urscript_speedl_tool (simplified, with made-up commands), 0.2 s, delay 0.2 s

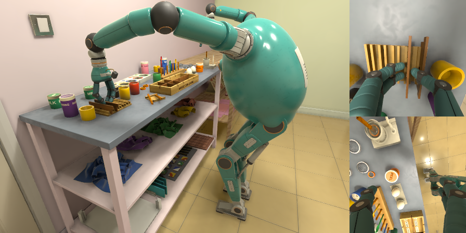R 254 124 1532, 1 100 0, 79 0 -61, 126, tips 0 -75 146, 12 74 147, -12 74 147. L -306 279 796, 0 100 -1, -47 -1 -88, 12, tips 0 15 145, 12 -14 147, -12 -14 147. Base. Camera 1167, -1 41 91, 100 3 0

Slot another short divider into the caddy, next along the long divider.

right: speedl(in_tool([0.000, 0.000, 0.000, 0.00, 0.00, 0.00]), a=5)
right: rq_move(0)
right: set_thumb([0.000, 0.000, 0.000])
right: set_index([0.000, 0.000, 0.000])
right: set_middle([0.000, 0.000, 0.000])
left: speedl(in_tool([0.000, 0.000, 0.000, 0.00, 0.00, 0.00]), a=5)
left: rq_move(255)
left: set_thumb([0.000, -0.008, 0.000])
left: set_index([0.000, 0.009, -0.002])
left: set_middle([0.000, 0.011, -0.002])
set_base([0.000, 0.000, 0.00])
